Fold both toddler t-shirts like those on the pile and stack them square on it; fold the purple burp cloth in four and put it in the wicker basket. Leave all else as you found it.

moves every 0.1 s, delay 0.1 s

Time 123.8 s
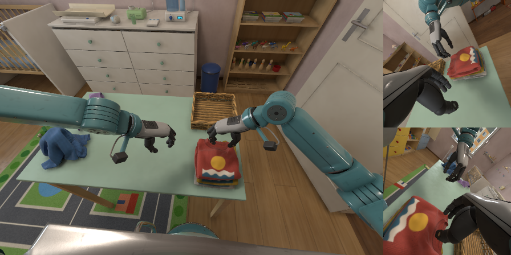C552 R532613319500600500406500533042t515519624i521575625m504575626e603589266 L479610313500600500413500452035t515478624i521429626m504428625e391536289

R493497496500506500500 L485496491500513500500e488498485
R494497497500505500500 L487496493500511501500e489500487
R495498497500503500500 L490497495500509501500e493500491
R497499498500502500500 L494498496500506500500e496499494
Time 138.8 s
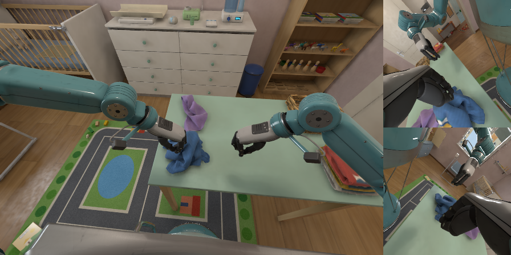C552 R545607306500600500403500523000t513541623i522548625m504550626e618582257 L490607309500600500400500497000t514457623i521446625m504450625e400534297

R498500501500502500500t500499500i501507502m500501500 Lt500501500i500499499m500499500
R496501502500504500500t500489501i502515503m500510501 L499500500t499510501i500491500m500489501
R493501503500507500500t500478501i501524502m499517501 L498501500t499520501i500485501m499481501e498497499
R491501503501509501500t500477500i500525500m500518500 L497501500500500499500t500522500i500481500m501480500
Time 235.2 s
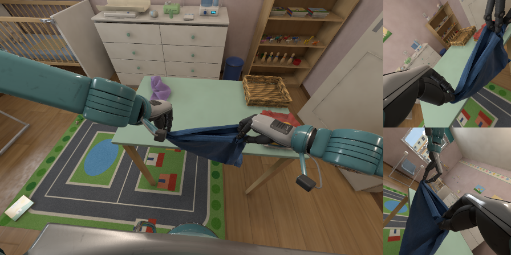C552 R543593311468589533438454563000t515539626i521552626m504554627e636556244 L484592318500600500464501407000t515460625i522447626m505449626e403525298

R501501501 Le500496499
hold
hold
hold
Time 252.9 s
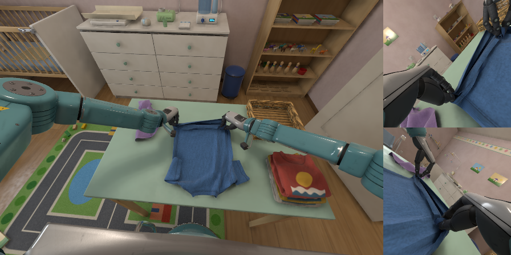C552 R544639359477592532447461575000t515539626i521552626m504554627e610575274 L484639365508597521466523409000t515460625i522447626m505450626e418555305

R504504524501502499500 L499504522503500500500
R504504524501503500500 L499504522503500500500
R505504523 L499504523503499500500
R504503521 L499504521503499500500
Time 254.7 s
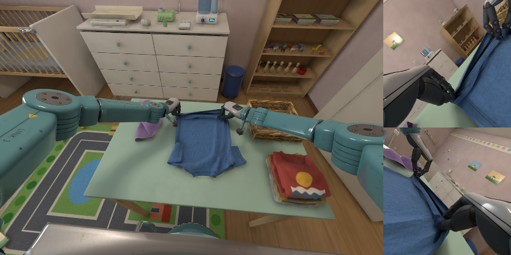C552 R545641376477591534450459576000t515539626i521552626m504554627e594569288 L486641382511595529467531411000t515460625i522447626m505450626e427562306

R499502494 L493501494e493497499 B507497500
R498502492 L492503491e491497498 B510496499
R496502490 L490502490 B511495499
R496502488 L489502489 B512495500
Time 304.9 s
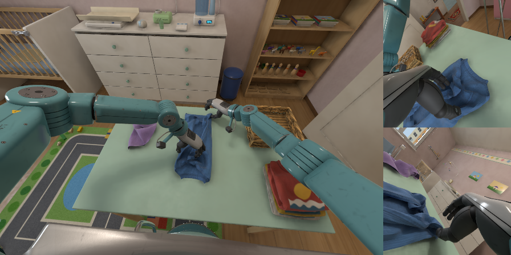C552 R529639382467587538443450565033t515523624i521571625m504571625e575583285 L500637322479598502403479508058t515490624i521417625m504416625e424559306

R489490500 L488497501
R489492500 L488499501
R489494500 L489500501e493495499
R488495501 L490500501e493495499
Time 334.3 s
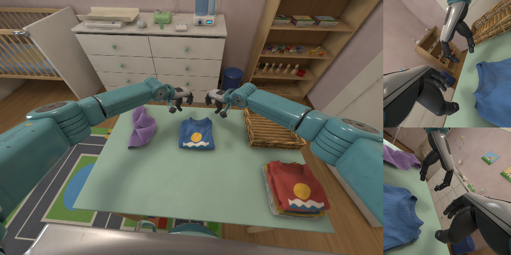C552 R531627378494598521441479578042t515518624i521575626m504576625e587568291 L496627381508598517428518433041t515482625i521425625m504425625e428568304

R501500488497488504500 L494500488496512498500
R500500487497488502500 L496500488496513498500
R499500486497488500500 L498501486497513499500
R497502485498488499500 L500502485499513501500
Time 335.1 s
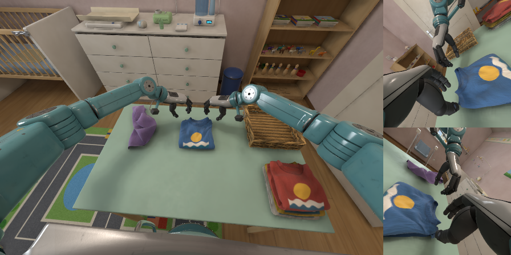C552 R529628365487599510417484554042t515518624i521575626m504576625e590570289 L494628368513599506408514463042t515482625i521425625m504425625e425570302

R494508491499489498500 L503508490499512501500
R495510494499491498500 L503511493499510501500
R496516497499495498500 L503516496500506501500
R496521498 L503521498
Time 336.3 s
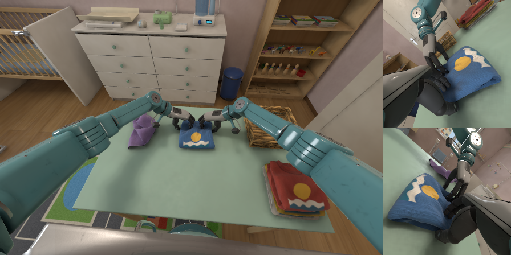C552 R525647361489599505409488539042t515518624i521575626m504576625e576578289 L496647363512599502403512481042t515482625i521425625m504425625e438578300

L500502500
Li499499501
Ri500501499
hold
Li500499500
Lt501501500
Ri500500501m500501501
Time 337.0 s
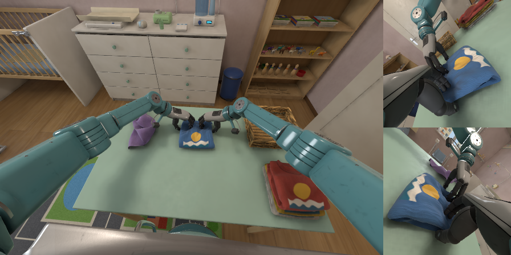C552 R525647361489599505409487539042t515518624i521576625m504575625e576578289 L496647363512599503403512481042t515482624i521425626m504425625e438578300

hold
Li500499499
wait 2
Lt501501500
Rt500505500i500495500m500495500 Lt501495500i500503501m500505500
R500503500 L501502501t500495500
R499503500i500495500m500495500 L502502501i500504500m500505500
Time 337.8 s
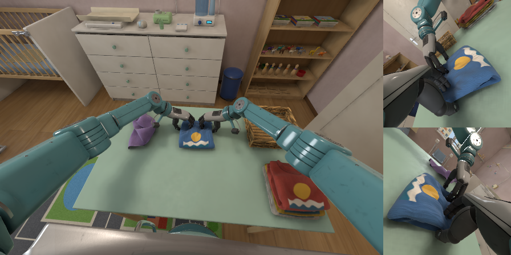C552 R525647361488599506409487539038t515520624i521574625m504574625e576578289 L496647363512599503403512481040t515481624i521425625m504427625e438578300

R500503500t500504500i500495500m500495500 Lt500495500i500505500m500505500
R500504500t500504500i500495500m500495500 L502502500t500496500i500505500m500505500
R500504500i500494500m500495500 L502502500t500496500m500505500
R500504500t500504500i500494500m500495500 L501502501t500496500i500505500m500506500
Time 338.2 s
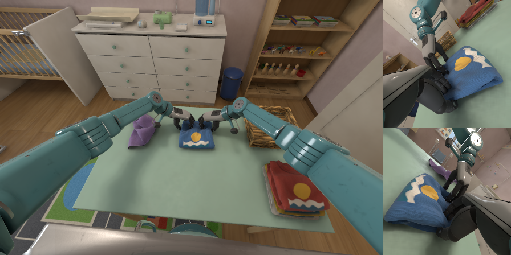C552 R524647361488599506409487539030t515525624i521569626m504569625e575578289 L497647363512599503403512481029t515476624i521431625m504432626e439578300

R500504500t500504500i500493500m500495500 L501502501t500496500i500505500m500506500
Rt500504500i500493499m500495500 L501503500t500495500i500505500m500506500
R501505500t500504500i500492499m500494500 L501503500t500495500i500506500m500506500
R500505500t500505500i500497499m500494500 L501503500t500495500i500506500m500506500
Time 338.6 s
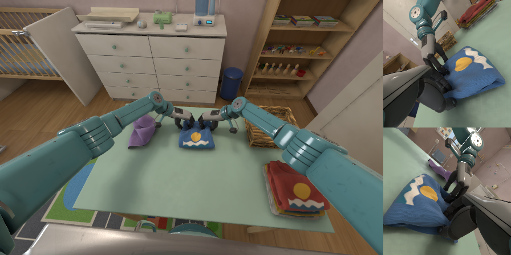C552 R523647362488599506409487539022t515528624i522565626m504566626e574578290 L498647364512599503403513481019t515471625i521435626m504438626e440578301

Rt500505500m500494500 L501503500t500495500i500506500m500507499
R501506499t500505500m500499500 L501503500t500495500i501507500m500507499
R501506499t500506500m500500499 L500504500t500495500i501507499m500507499
R500506499t500506499 L500504500t500494499i500508499m500506499
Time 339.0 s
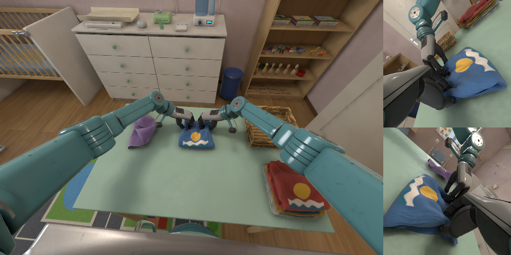C552 R523647362488599506409487539017t515531625i522563625m504563626e573578290 L499647364512599503403513481009t515466625i521441626m504444626e441578301

Rt500507499 L500504500t500493499i500508499m500506499
R500505500t500507499 L500504500m500507499
Lt501497499i500503499m501502499
R500505499t501506499m500501500 Lt502489497i499508497m501505498
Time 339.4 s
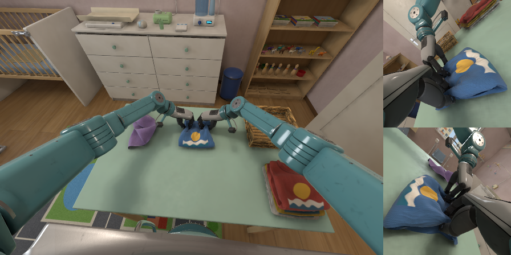C552 R522647362488599506409487539013t514535625i522563625m504563625e572577290 L499647364512599503403513481003t514465625i522446626m503448626e442578301

Rt501508497i499496499m500498500 Lt502480493i498513495m501507496
Rt502515494i499491497m500496499 Lt503475490i498517493m501510495
Rt503521491i499486495m501493498
hold
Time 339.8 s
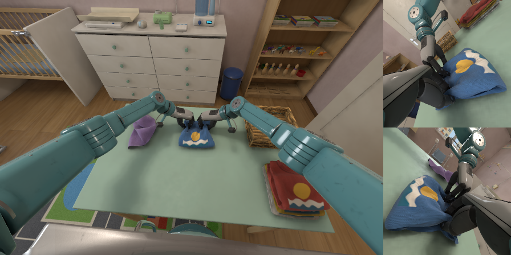C552 R522647362488599506409487539004t515542623i521561625m504561624e572577290 L499647364512599503403513481001t514464625i519447626m505448626e442578301

hold
R502505499
hold
R502504499 L498503500
R502502499 L498502500
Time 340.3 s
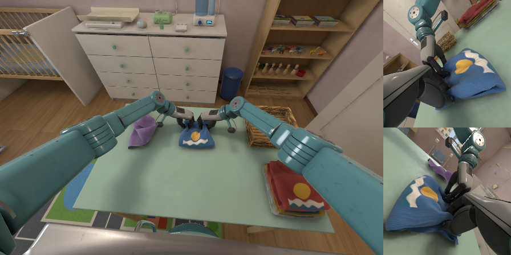C552 R522647362488599506409487539002t515543622i521560624m505561624e571577290 L499647364512599503403513481001t514464625i519447626m505448626e442578301

R503500498 L498499499
R503497498 L498496499e490497502
R502493498 L498493499
R502490498e513494501 L498490498
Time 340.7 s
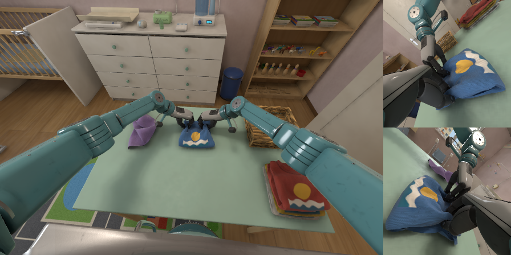C552 R522646361489599505409488539002t515543622i521560624m505561624e574577290 L499646363512599503403512481001t514464625i518447626m505448626e440577301

R501489498e513493501 L498488498
R501489498 L499488498
R501489497 L499489498
R501488497 L499489497
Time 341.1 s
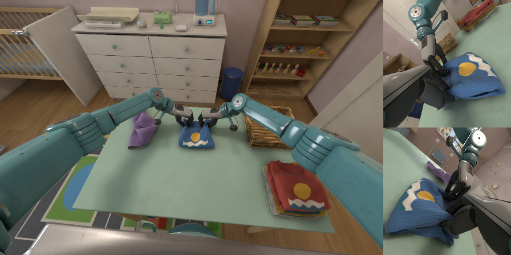C552 R523642360489599505409488539002t515543622i521560624m505561624e579575290 L498641363512599503403512481001t514464625i518447626m505448626e434575301

R500489496 L499489496
R500489496 L499489497
R500490496 L499490497
R501491497 L499491497
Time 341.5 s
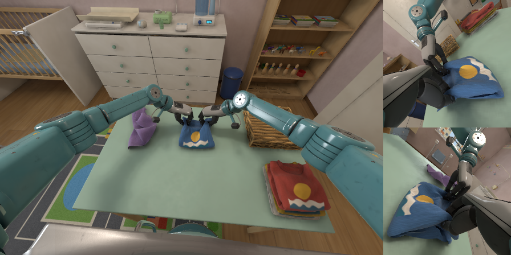C552 R523637359489599505409488539002t515543622i521560624m505561624e584574289 L498636361512599503403512481001t514464625i518447626m505448626e430574301

R501493497 L499493497
R500495498 L500495498
R500497499 L500497499
hold
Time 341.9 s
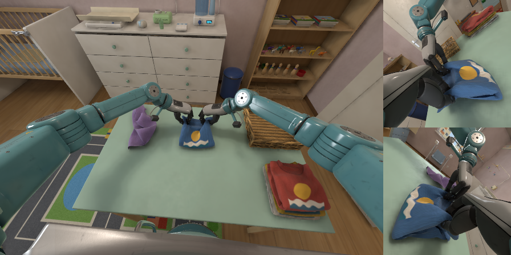C552 R523633358489599505409488539002t515543622i521560624m505561624e587572289 L498633360512599503403512481001t514464625i518447626m505448626e427573301

hold
R500500500
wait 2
R500502500 L500502500
R500504501 L500504501
R501506502 L499506502
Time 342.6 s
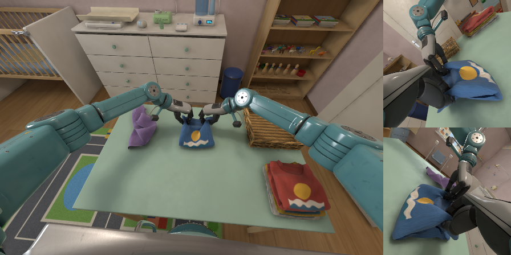C552 R523633358489599505409488539002t515543622i521560624m505561624e587572289 L498633360512599503403512481001t514464625i518447626m505448626e427573301

R501508502500500501500 L499508503
R501510502 L500511503
R502512503 L500512504
R502512503 L500512504
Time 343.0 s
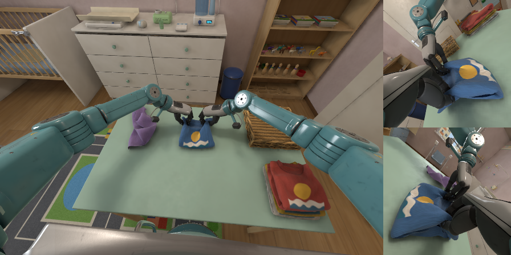C552 R523637359488599505409487539002t515543622i521560624m505561624e585574289 L498636361512599502403512481001t514464625i518447626m505448626e430574301

R501511503 L500512503
R502511503501500500500 L499511503
R502510502 L499510503
R502507502 L500507502
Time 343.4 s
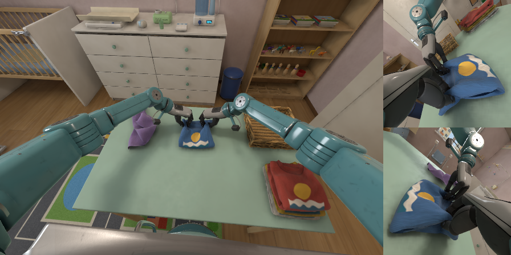C552 R524642360488599505409487539002t515543622i521560624m505561624e581576289 L498641362512599502403512481001t514464625i518447626m505448626e434576301

R501505502500500501500 L500505502
hold
hold
hold
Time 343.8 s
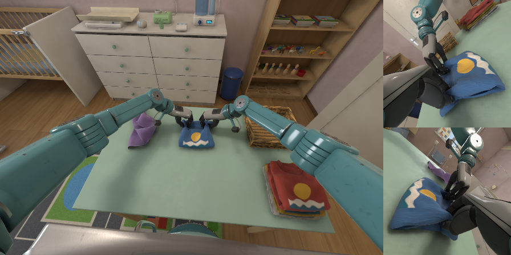C552 R524644360487599506409486539002t515543622i521560624m505561624e579577289 L498644363512599502403512481001t514464625i518447626m505448626e437577301

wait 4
R502499500t502514494
R503499500t502506497i500495498m500500499
R504499500t501488502i500508501m499510501
R504498500500500501500t500474502i500517501m499516501
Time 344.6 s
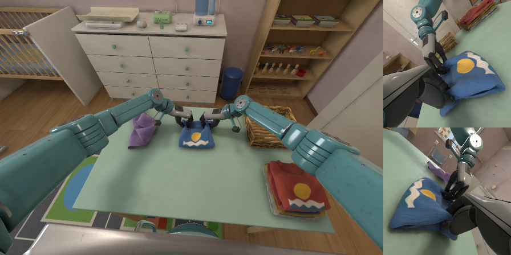C552 R525644361487599506409486539002t515543622i521560624m505561624e579577289 L498644363512599502403512481001t514464625i518447626m505448626e437577301

R503498500t500471502i500518501m500516501
R502498499501500501500t500480501i500514500
R502498499t500492500i500505500m500504500
R503498500i499500500
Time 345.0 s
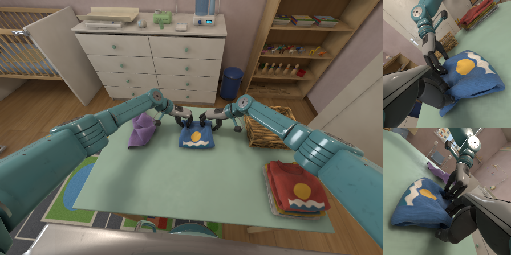C552 R526643360486599506409484539047t515517624i521579625m504578625e581577288 L497644363512599503403512481001t514464625i518447626m505448626e437577301

R503498500500500501500i500498500
R503498500
R503499500
R503499500500500501500
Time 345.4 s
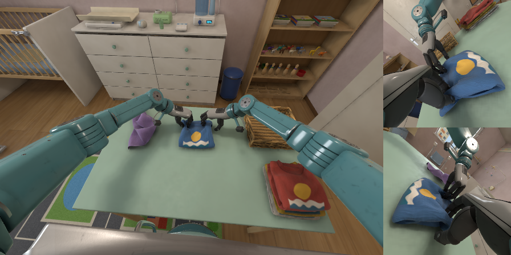C552 R528642360485599507409483539049t515515624i521579625m504579625e583577288 L498644363512599503403512481001t514464625i518447626m505448626e437577301

R502499500
hold
hold
R498500499
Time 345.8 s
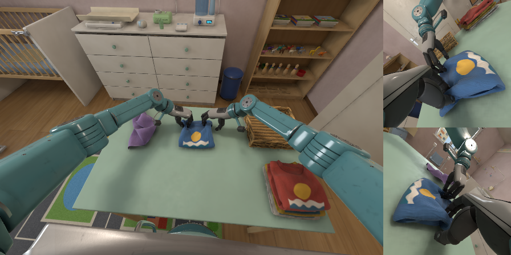C552 R528641360484598507410483539049t515515624i521579625m504579625e583577287 L498644363512599503403512481001t514464625i518447626m505448626e437577301

R497500498501500501500
R495500497501500503500
R494500498501500503500
R494501499
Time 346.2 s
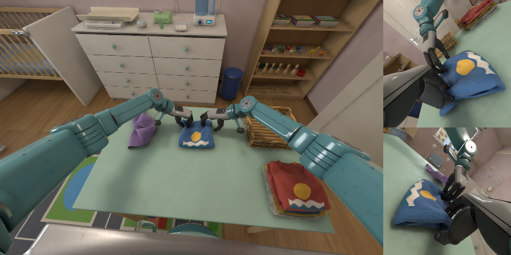C552 R527642360481598508410480539049t515515624i521579625m504579625e584578287 L498644363512599503403512481001t514464625i518447626m505448626e437577301

R494503499
R495506500500500498500
R497508501499500497500
R498509501499500497500
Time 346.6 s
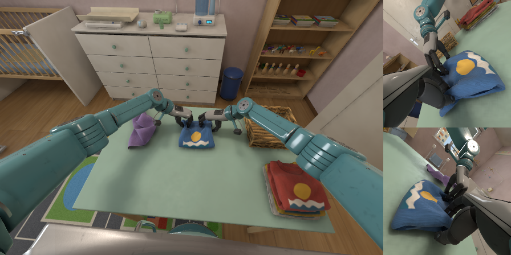C552 R524643359483598508410481539049t515515624i521579625m504579625e582579287 L498644363512599503403512481001t514464625i518447626m505448626e437577301

R498509501499500497500
R499508501499500498500
R499506501499500498500
hold
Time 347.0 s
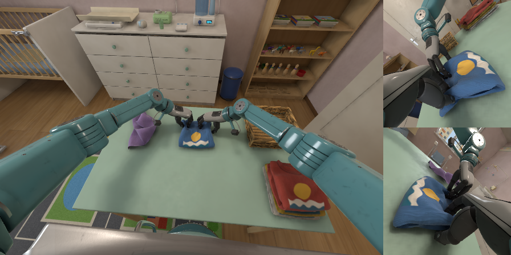C552 R524647360486599506409484539049t515515624i521579625m504579625e578579288 L498644363512599503403512481001t514464625i518447626m505448626e437577301

R500503500
L500501500
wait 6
R499503500501500501500t500504500i500496500m500496500
R499503500501500503500t500505500i500495500m500495500
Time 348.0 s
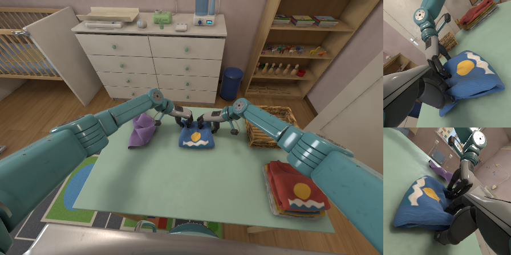C552 R524647360487599506409485539049t515515624i521579625m504579625e577579288 L498644363512599503403512481001t514464625i518447626m505448626e437577301

R498503501501500503500i500495500m500495500
R497504501501500503500i500495500m500495500
R497504500501500503500t499505500i500495500m500495500
R498505500502500504500i500495500m500495500
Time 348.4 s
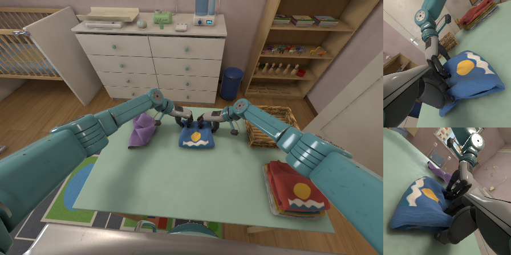C552 R523646361483598507410482538042t516516624i521573625m504574625e576580288 L498644363512599503403512481001t514464625i518447626m505448626e437577301

R498505500502500504500t500505500i500495500m500495500
R498506500501500503500t500506500i500495500m500495500
R497506500501500504500i500495500m500495500
R496507500502500504500t499507500i500494500m500495500
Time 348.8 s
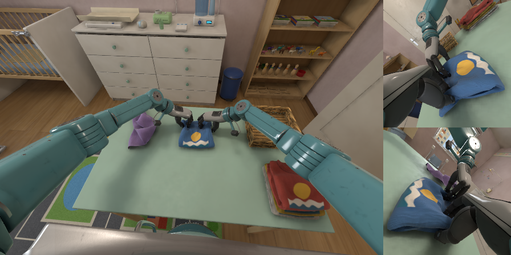C552 R522646361479597509410477538037t516516625i521568626m504568625e576580288 L498644363512599503403512481001t514464625i518447626m505448626e437577301

R496507500502500504500t499507500i500494500m500495500
R496507499502500504500t499507500i500494500m500495500
R496507499502500504500t500507500i500494500m500494500
R497507499501500504500t500507500i500493500m500494500
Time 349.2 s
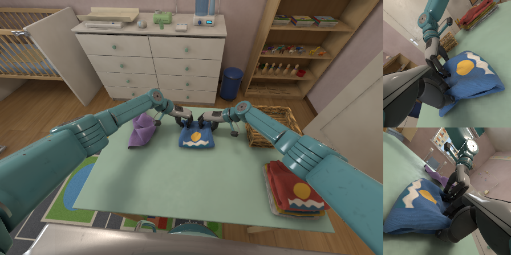C552 R521646362475596511411473538026t515521625i522562626m504562626e575581287 L498644363512599503403512481001t514464625i518447626m505448626e437577301

R497507499t500507500i500493500m500494500
Rt500507499i499492499m500494499
R499507498501500501500t500508499i499492498m500494499
Ri500491498m500494499
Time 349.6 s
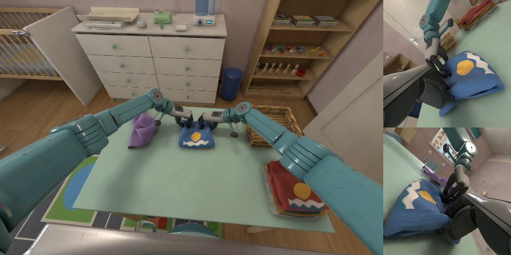C552 R520646362472595512412470538014t515526625i522556627m504556626e574582287 L498644363512599503403512481001t514464625i518447626m505448626e437577301

Rt501507500i500497499m500494500
Rt501502500m500494499
Rt501507499i499494498m500497498
Rt502515496i499487496m501494497
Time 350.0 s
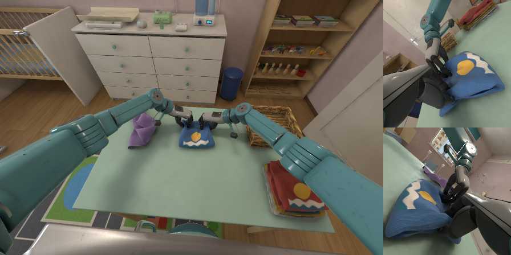C552 R520646362471595513413469537009t514529625i522554626m504552627e574582287 L498644363512599503403512481001t514464625i518447626m505448626e437577301

Rt503523492i498483493m501492495
Rt503524492i498482493m501491496
hold
R503504499499500499500m500491496
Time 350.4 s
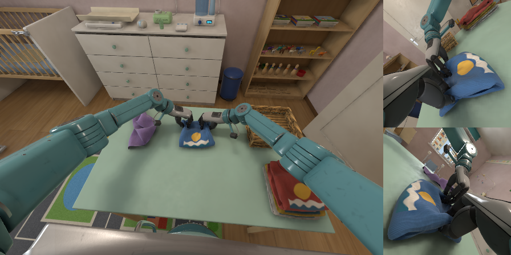C552 R520646362471595513413468537004t514532624i519551626m504552626e574583286 L498644363512599503403512481001t514464625i518447626m505448626e437577301

R503502499i502484493 L500500501
R503499499499500498500t504523492 L500499500
R502496499i501484493m501491496e510495501 L501498500
R502492498499501498500e513494501 L500497499
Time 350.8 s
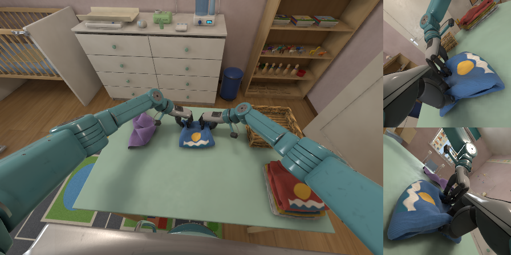C552 R520646361472595512412470537003t515532624i521550625m503551626e575582286 L498643363512599502403512481001t514464625i518447626m505448626e436577301

R502490498499500498500e513495500 L500496499
R501488498499500498500t502524492m502490496 L500495498
R501488498499500498500 L501494498
R500488498499500498500m501490495 L500493498
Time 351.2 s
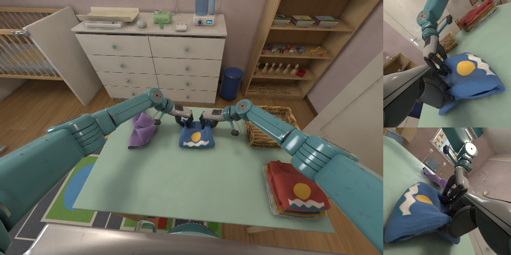C552 R521642361475596511412473538002t516532625i523549625m503550626e580580287 L498642362512599502403512481001t514464625i518447626m505448626e435576301

R500489497499500498500t501525491 L500491498
R500488497499500498500 L500489497
R501488497499500498500 L500489497e490492502
R501490497499500498500t502525491 L499489496
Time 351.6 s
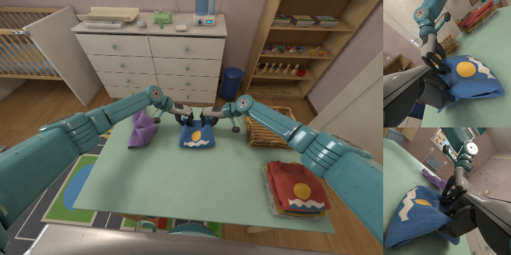C552 R521637360478597510411476538002t516532625i523549625m502549626e585577287 L498638361512599503403512481001t514464625i518447626m505448626e431575301

R501492497499500498500 L499490496
R500493498 L499492497
R500495498 L500494499
L500497500
